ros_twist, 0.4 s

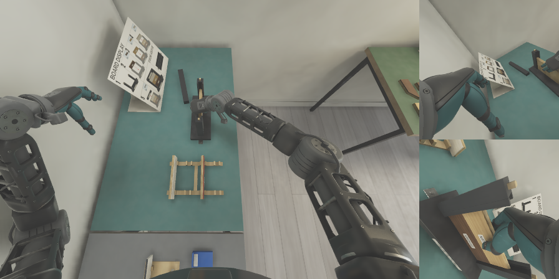R 661 46 104, 55 -1 -83, -11 99 -8, 10, tips 16 34 124, 21 59 126, 5 58 125, -12 55 122. L 471 358 370, 6 -5 -100, -99 -9 -5, 96, tips 15 12 123, 21 -106 124, 4 -106 125, -13 -107 122. Base. Camera 217 0 790, 37 0 -93, 0 -100 0

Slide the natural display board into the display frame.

right_twist: {linear: {x: 0.000, y: 0.000, z: 0.000}, angular: {x: 0.00, y: 0.00, z: 0.00}}
right_gripper: {position: 0.037}
right_thumb: {thumb_x: -0.001, thumb_y: -0.034, thumb_z: 0.000}
right_index: {index_x: 0.000, index_y: 0.036, index_z: -0.002}
right_middle: {middle_x: 0.000, middle_y: 0.035, middle_z: 0.000}
right_ring: {ring_x: 0.000, ring_y: 0.031, ring_z: 0.000}
left_twist: {linear: {x: 0.000, y: 0.000, z: 0.000}, angular: {x: 0.00, y: 0.00, z: 0.00}}
left_gripper: {position: 0.096}
left_thumb: {thumb_x: 0.000, thumb_y: 0.000, thumb_z: 0.000}
left_index: {index_x: 0.000, index_y: 0.000, index_z: 0.000}
left_middle: {middle_x: 0.000, middle_y: 0.000, middle_z: 0.000}
left_ring: {ring_x: 0.000, ring_y: 0.000, ring_z: 0.000}
cmd_vel: {linear: {x: 0.000, y: 0.000}, angular: {z: 0.000}}
